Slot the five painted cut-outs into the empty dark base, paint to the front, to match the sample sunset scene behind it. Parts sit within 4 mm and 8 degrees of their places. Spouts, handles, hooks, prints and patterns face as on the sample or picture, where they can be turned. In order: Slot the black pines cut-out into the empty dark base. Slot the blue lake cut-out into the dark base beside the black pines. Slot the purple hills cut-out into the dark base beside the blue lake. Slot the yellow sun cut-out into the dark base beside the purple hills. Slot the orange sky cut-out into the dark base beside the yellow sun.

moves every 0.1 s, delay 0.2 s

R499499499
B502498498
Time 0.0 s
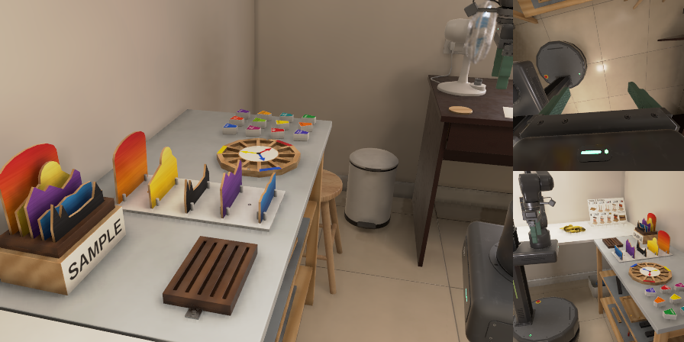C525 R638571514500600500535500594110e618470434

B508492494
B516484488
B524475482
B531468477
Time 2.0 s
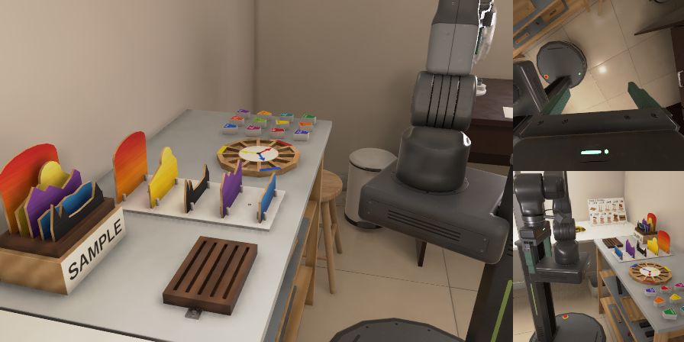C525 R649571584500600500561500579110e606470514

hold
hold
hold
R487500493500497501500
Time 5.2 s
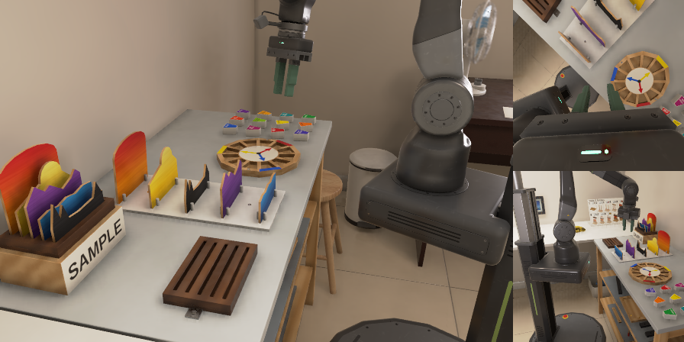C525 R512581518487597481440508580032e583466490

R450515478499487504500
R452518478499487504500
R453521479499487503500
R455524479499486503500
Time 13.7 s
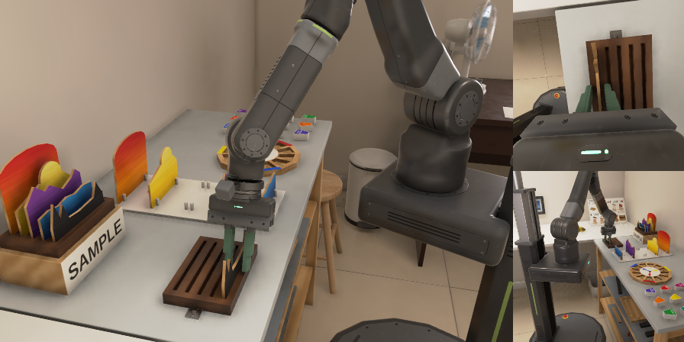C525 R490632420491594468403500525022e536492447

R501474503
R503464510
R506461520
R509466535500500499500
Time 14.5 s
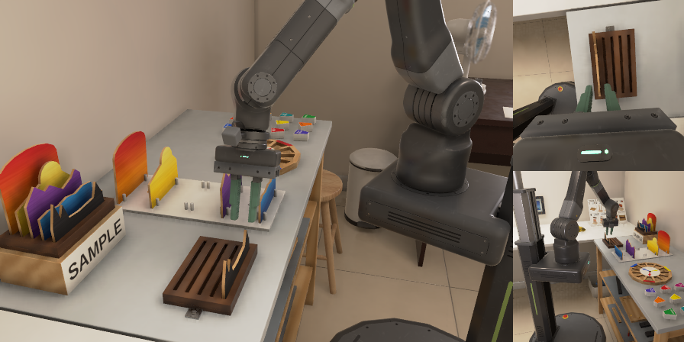C525 R493612434492595469403500525022e549479462

R514499555502500499500
R514502555
R514505554
R513509550501500500500
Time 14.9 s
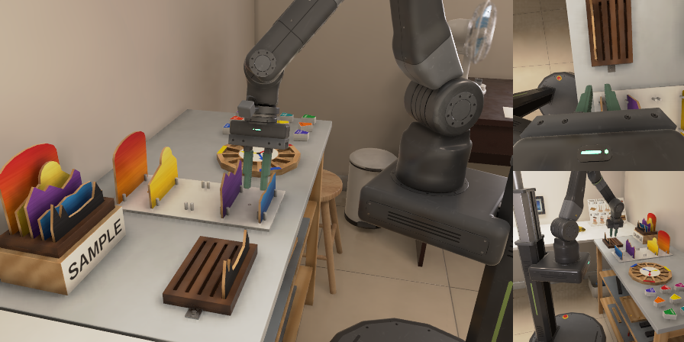C525 R499609457493595470403500525022e554475474

R511512544
R508515532
R505516520
R502510509
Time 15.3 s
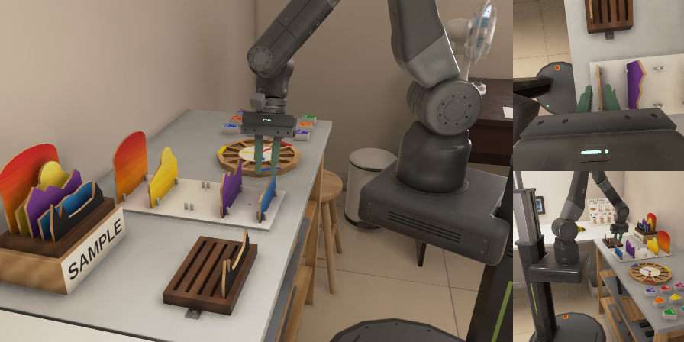C525 R504613479493595471403500525022e552475483

R501503502501500500500
R501500500
hold
R501501500
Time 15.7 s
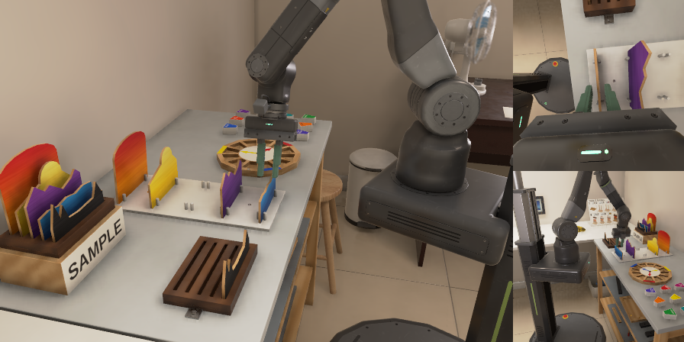C525 R505617484493595471403500525022e547477486

R501508498
R500515497
R500517497
R500514498501500500500
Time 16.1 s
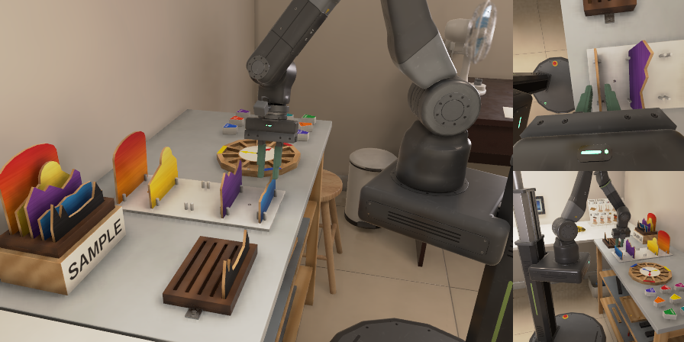C525 R505619484493596472403500525022e546478486

R501510499
R501506499
hold
R501500500
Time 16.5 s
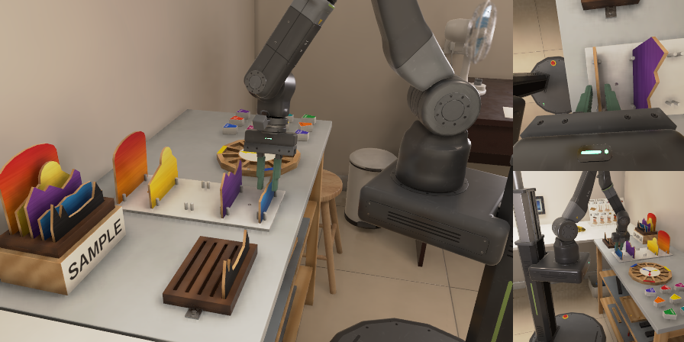C525 R505625483493596472403500525022e539481485

R501500500500500500478
hold
hold
hold
hold
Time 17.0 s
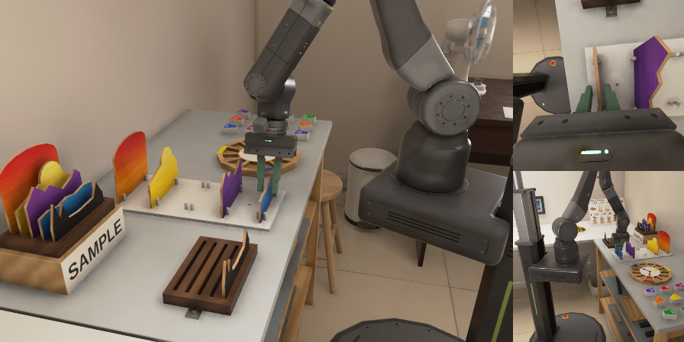C525 R505626482493596472403500525021e539482485

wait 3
R500489500
R499478498
R493475486
R485479472
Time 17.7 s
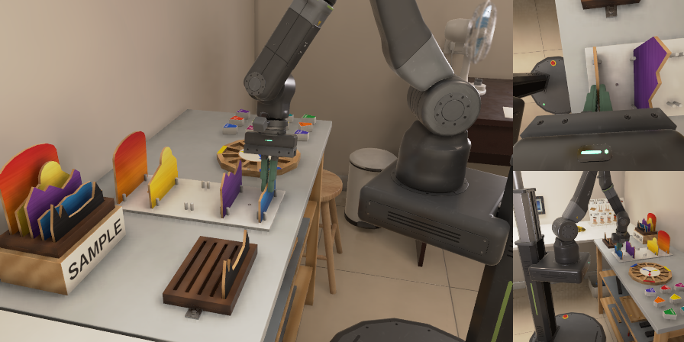C525 R505624482493596472403501525004e540481485

R479484461
R478489455
R479493451
R481496450
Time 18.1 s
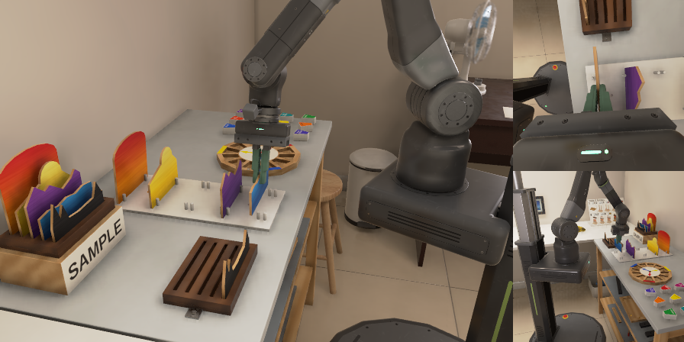C525 R499615472493596473403500525004e547477479

R483498450
R485499449
R487501448
R489504450
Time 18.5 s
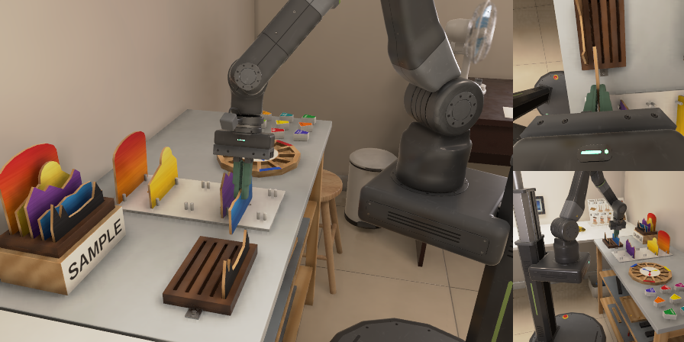C525 R489614447494596473403501525004e545480465

R492507455
R495510463
R497512476
R499512487
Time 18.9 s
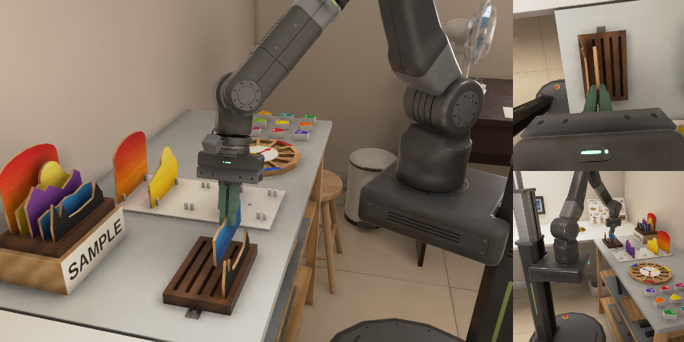C525 R485616428494596473403500525004e543484456

R500507495
hold
hold
hold
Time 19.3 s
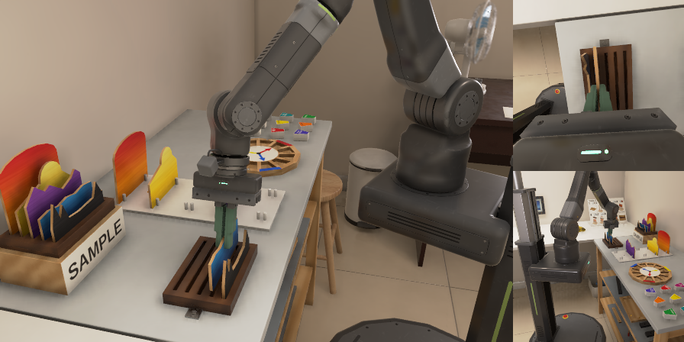C525 R484620420493596472403500525004e540487451

hold
R501504501
R501508501
R501510501
R501510501
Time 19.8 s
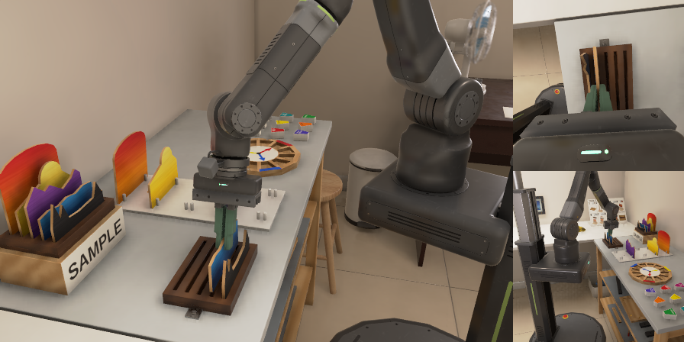C525 R484622421493596472403500525004e540488451

R501508501
R500506500
R500503500
hold
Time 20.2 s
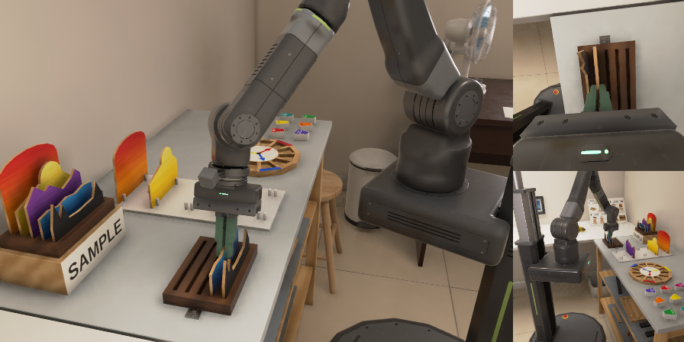C525 R484626421493596472403500525004e537490449

hold
R501500501500500500518
hold
hold
R501500500
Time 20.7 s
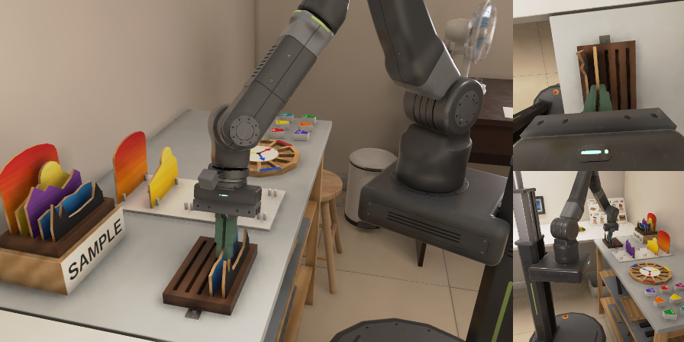C525 R484626421493596472403500525008e537491449

hold
hold
hold
R500487501
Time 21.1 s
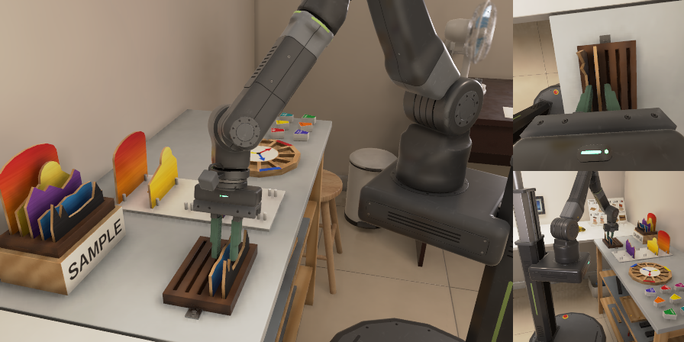C525 R485626421493596472403500525022e537491449

R500474503
R501466514
R501467527
R501473540499500500500
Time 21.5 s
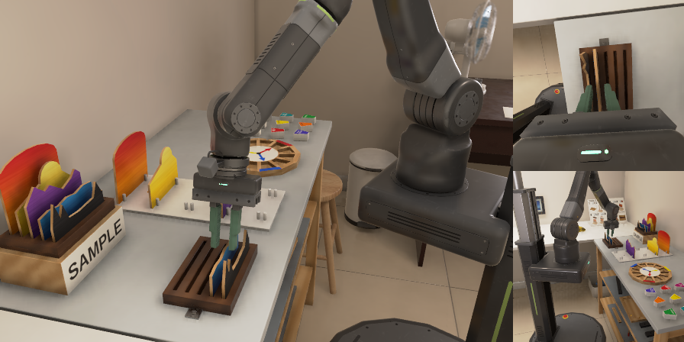C525 R484619422493596472403500525022e540488451

R501480548
R501485552
R501489554500500501500
R501492555
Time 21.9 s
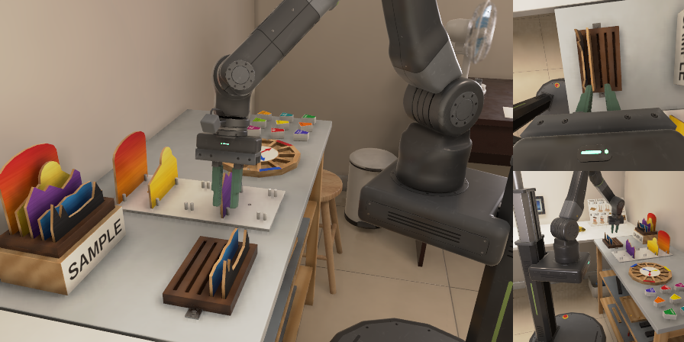C525 R484608439493596471403500525022e546480463

R501494554499500500500
R500496554
R500498554
R501502550
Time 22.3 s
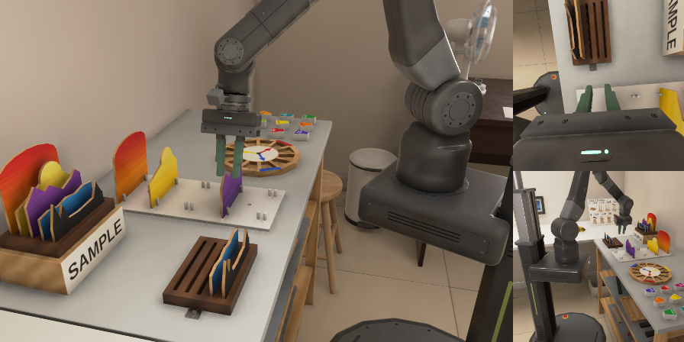C525 R484605463493595470403500525022e548477475

R502506544500500500500
R501511532
R501513520
R501509509
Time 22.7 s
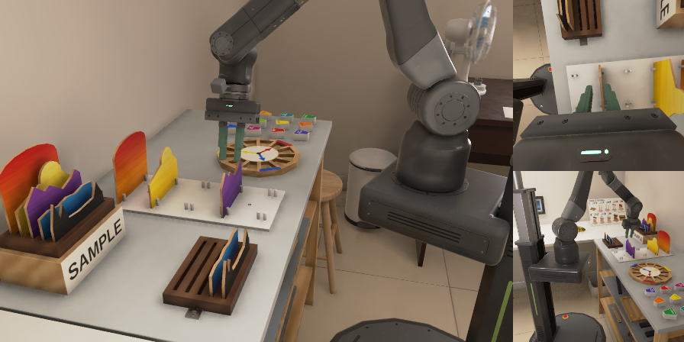C525 R484607484493595469403500525022e546478485

hold
hold
hold
hold
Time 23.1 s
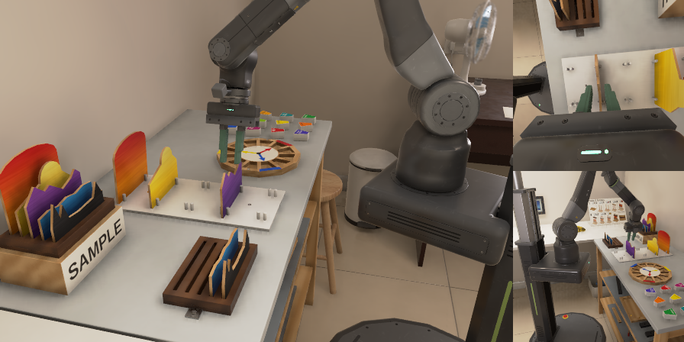C525 R484610487493595470403500525022e542480488

hold
hold
hold
R501509499
R500518497
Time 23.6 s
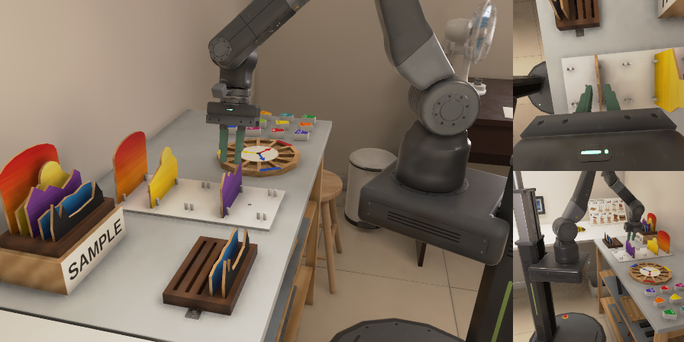C525 R484610487493595470403500525022e542480487

R500520497
R500515498
R501511498
R501507499
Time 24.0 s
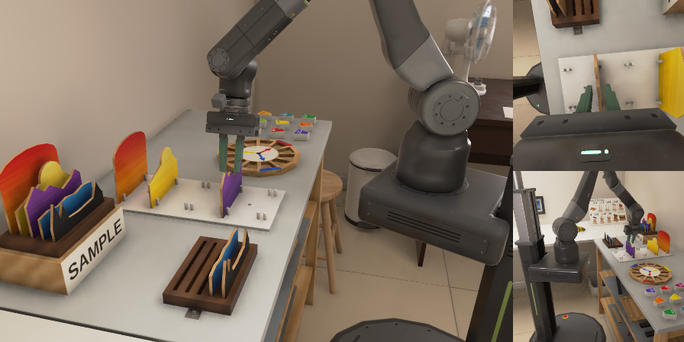C525 R484616486493595470403500525022e538483487

hold
R501500500500500501500
R501499500500500501478
hold
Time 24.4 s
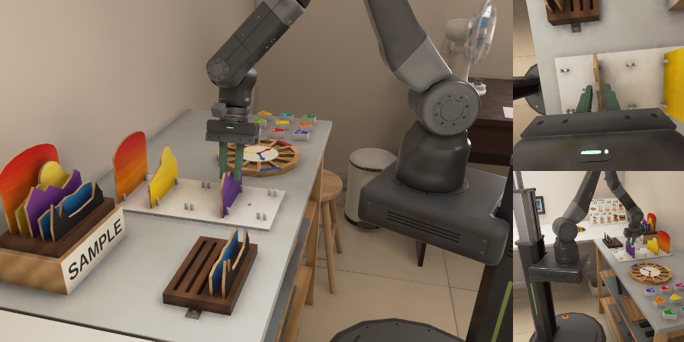C525 R483620486493595470403500525022e535485487

hold
hold
hold
hold
hold
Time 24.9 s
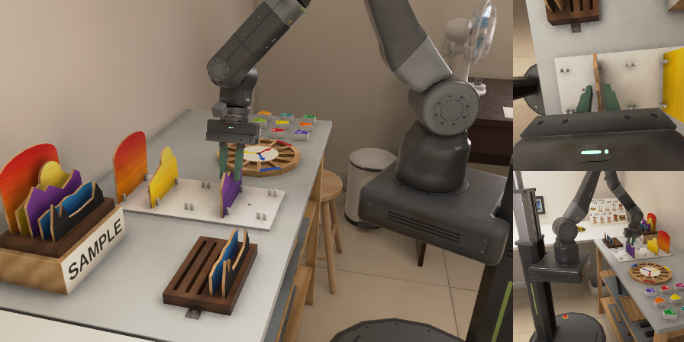C525 R483620486492595470403500525022e535484487

hold
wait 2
R501489500
R501478497
R500475483
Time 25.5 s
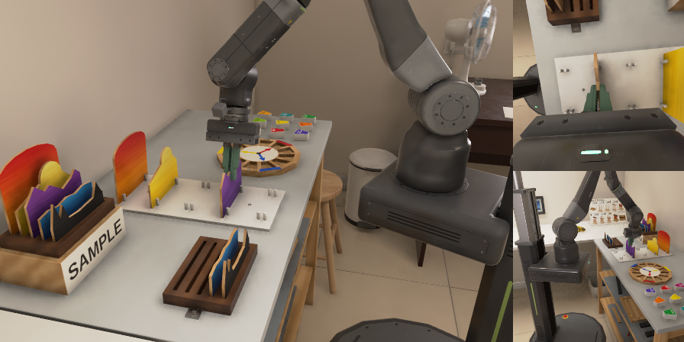C525 R483620486492595470403500525004e535484487

R499478468
R498484456
R497489449
R496493446
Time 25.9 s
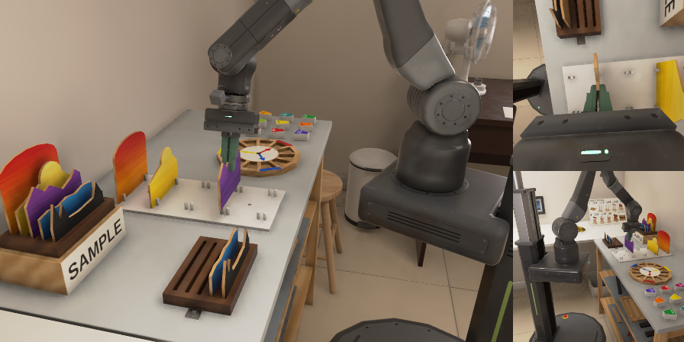C525 R483611478492595470403500525004e542480483

R496496446
R496498447
R496499447
R497501447
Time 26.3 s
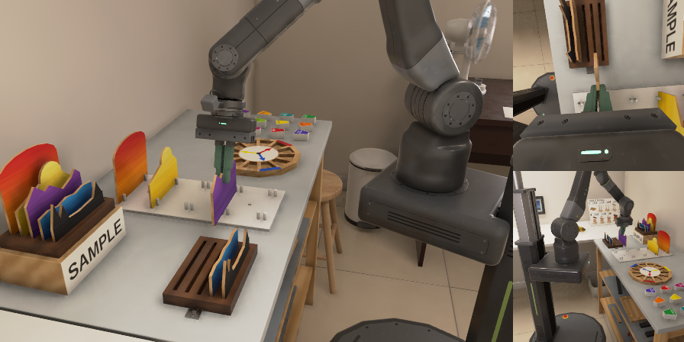C525 R481607455492595470403500525004e545479472

R497503448
R497507454
R497510462
R498512475
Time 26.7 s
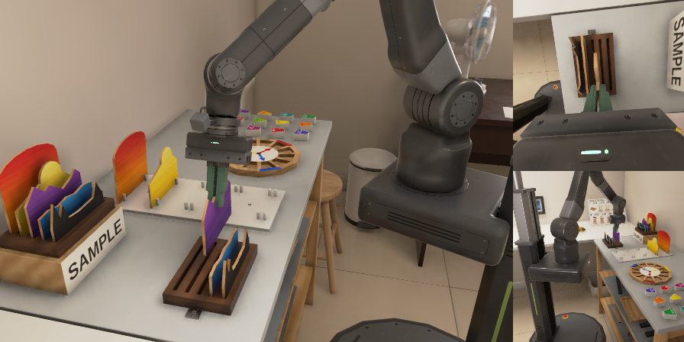C525 R480608432492595470403500525004e544482461

R500512487
R500507496
hold
hold
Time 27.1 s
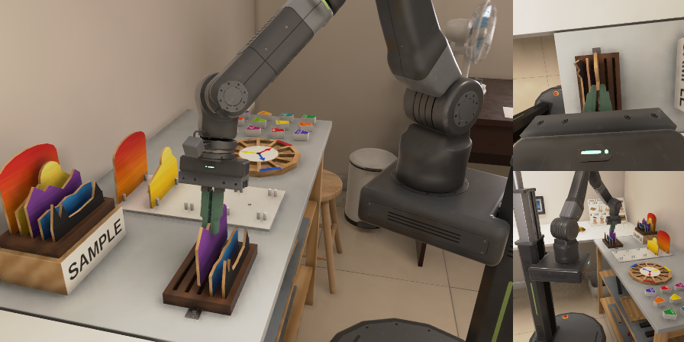C525 R479613420492595470403500525004e541486453

hold
R501503501500500499500
R501507501
R500509501
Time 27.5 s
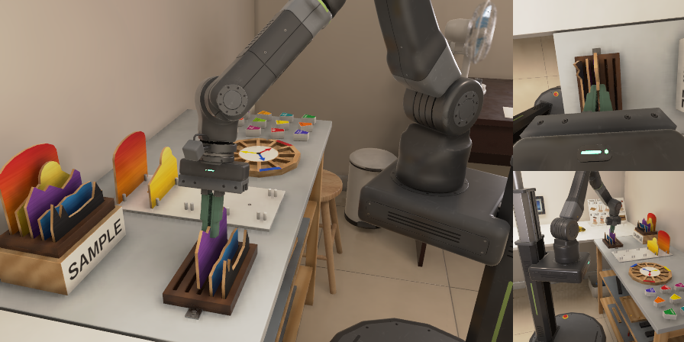C525 R479614420492595470403500525004e541486453

R501509501
R501508501
R501506500
R501503500
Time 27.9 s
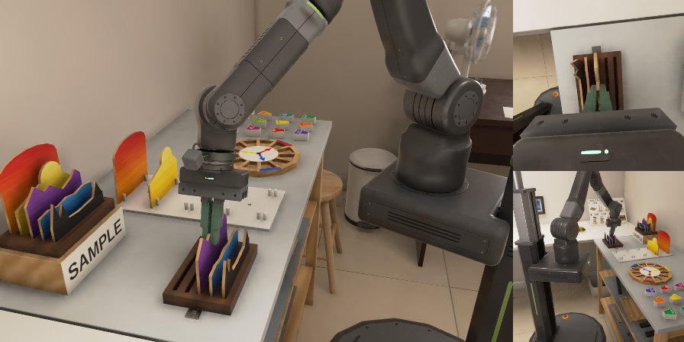C525 R479618420493595470403501525004e538488452

hold
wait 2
R501500501500500500510
R501500501500500500506
hold
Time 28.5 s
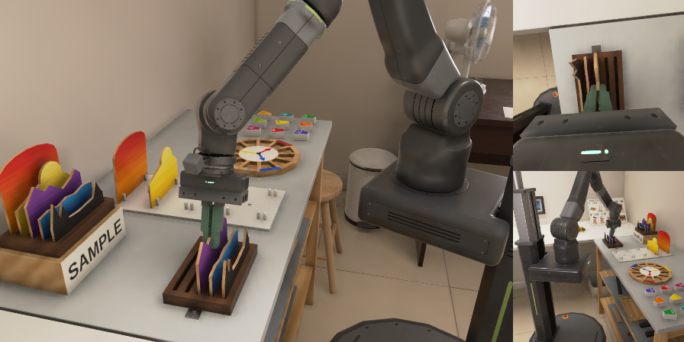C525 R479620420493595470403500525004e537489451

hold
R500499500500500500512
hold
hold
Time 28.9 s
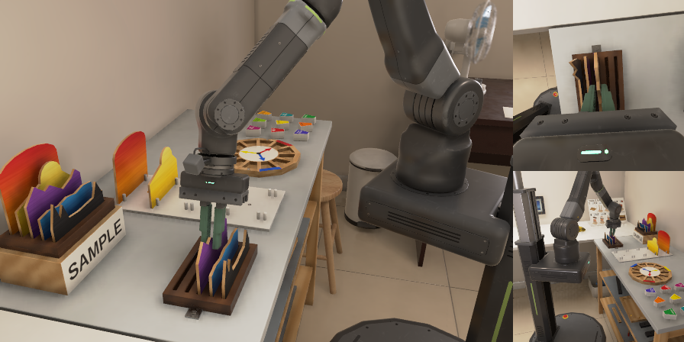C525 R479620420493595470403501525010e537489451

hold
hold
hold
hold
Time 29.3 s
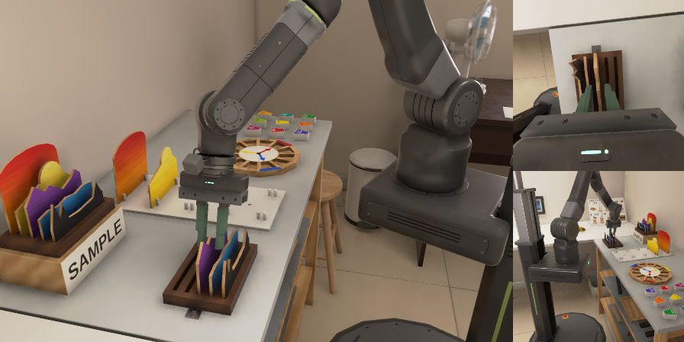C525 R479620420493595470403501525022e537489451

hold
R501487501
R500474504
R495471517
R488476531
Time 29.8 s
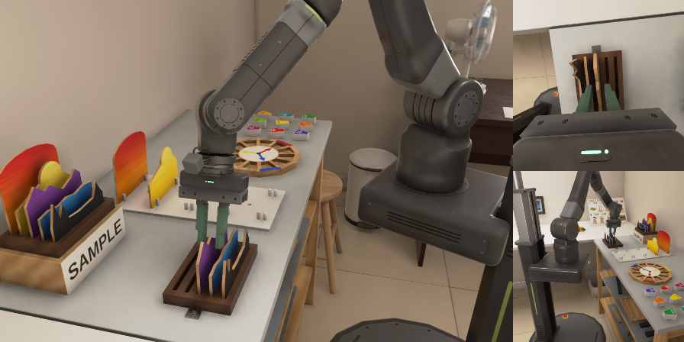C525 R479618420493595470403501525022e538488452

R483481542499500500500
R482485547
R482488548
R482489548
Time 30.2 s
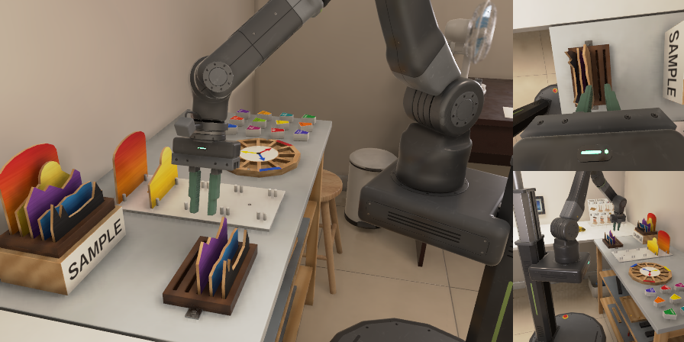C525 R474607431493595469403501525022e541484461

R481491549499500500500
R481492549
R481493549
R482493549500500501500
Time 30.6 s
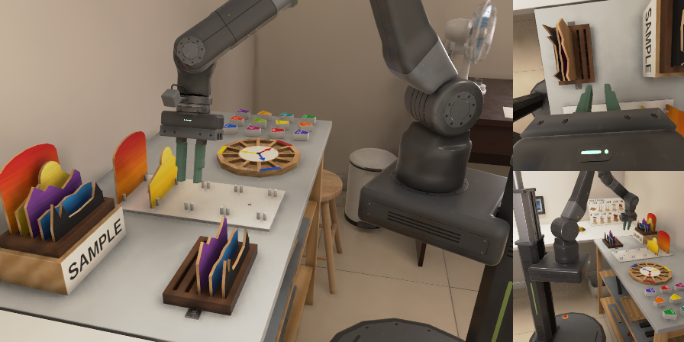C525 R465603452493595468403501525022e538483472

R482494549
R482495549499500501500
R481496549
R481497549
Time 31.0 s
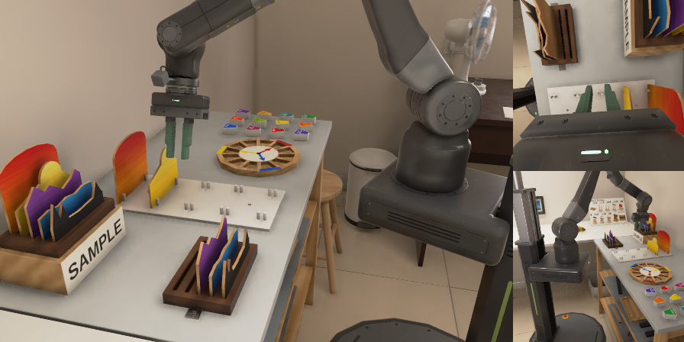C525 R456600474492594467403501525022e533486482

R483501545500500500500
R486504540
R490508530
R494510519
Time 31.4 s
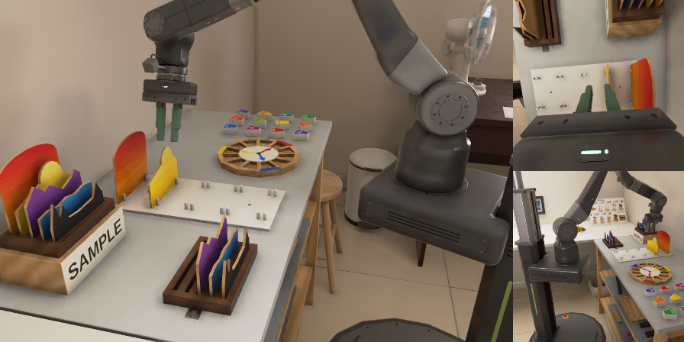C525 R448599495492594466403501524022e526491492

R498507509
hold
hold
hold
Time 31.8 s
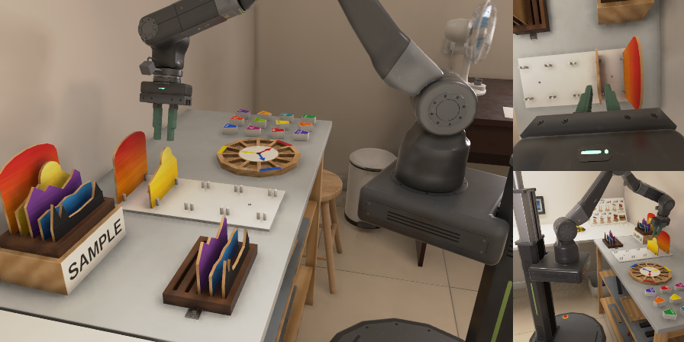C525 R444603504493594466403501524022e522496497

hold
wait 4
R502509497
R501519495
R501521496
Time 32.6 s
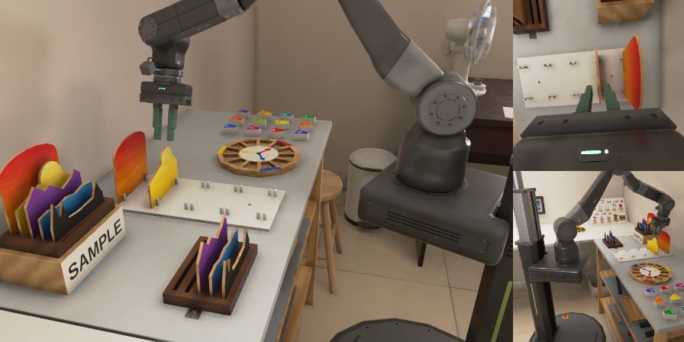C525 R444603504492594466403501524022e522496497

R501517498500500501500
R501512499
R501508499
hold
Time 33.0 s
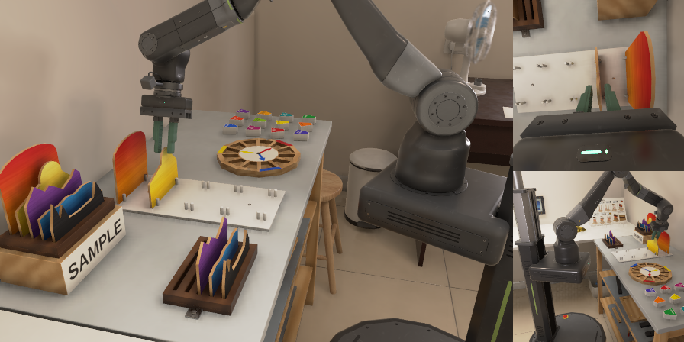C525 R444611502492594466403500524022e519499497

hold
R501498500500500500478
R501499500
hold
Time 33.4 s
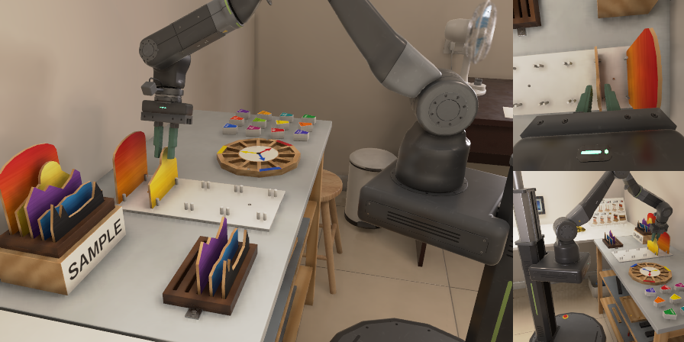C525 R444614502492594466403500524022e518500496

hold
hold
hold
hold
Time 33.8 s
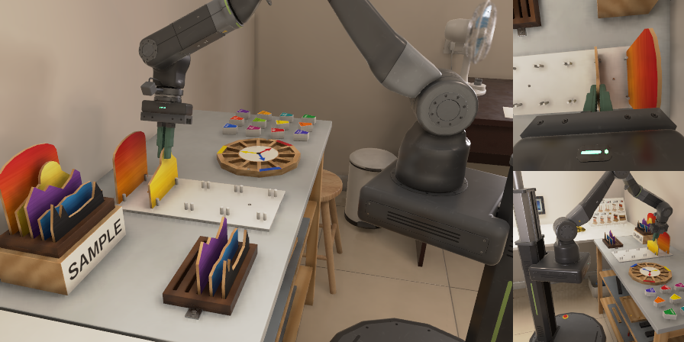C525 R444614502492594466403500524005e518500496

hold
R502488500
R503478497
R508475484
R514479468
R518484456
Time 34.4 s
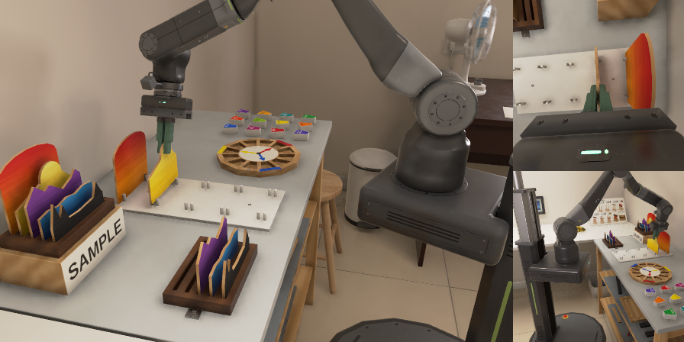C525 R444609501492594466403500525005e520498496

R521489451
R522493449
R522495449499500500500
R522496448
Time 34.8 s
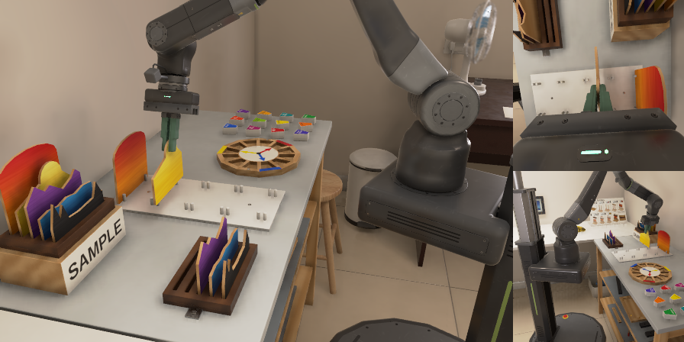C525 R451602484492594467403500524005e528490487

R522497448
R522499448
R522500449
R522502449
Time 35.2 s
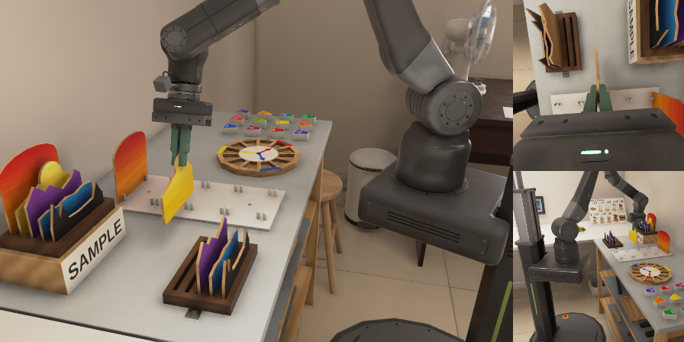C525 R461601461492594466403500525005e536484476

R521503450
R519507455
R516509463
R511511476
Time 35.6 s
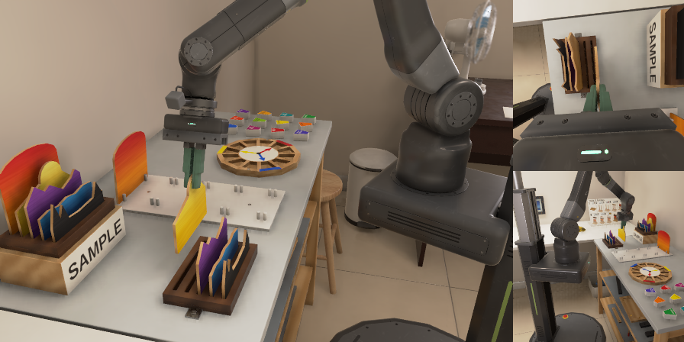C525 R470602439491594466403500525005e542482466

R506511487
R503507495
hold
hold
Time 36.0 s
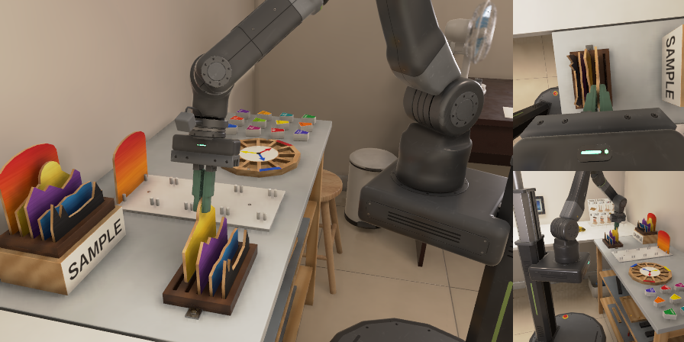C525 R475607427492594466403500525005e542483460

hold
hold
R500504501501501500500
R500508501
R500510500
